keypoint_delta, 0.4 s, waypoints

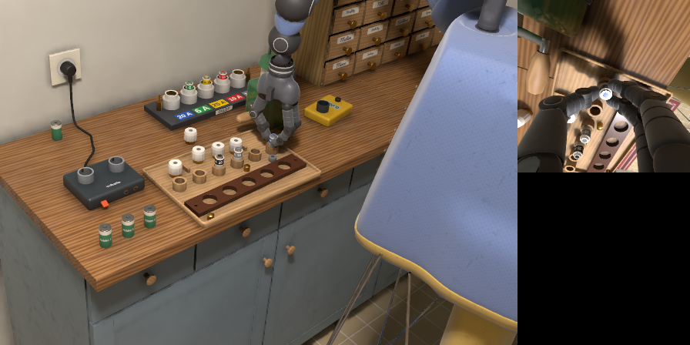R 121 901 1464, 0 100 0, 85 0 -52, 11, tips 0 -17 176, 15 16 178, -15 16 178. Camera 1817, 5 57 82, 100 -9 0

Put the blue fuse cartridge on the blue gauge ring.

R491444506508500495489500506t500506498i500495498m500496498
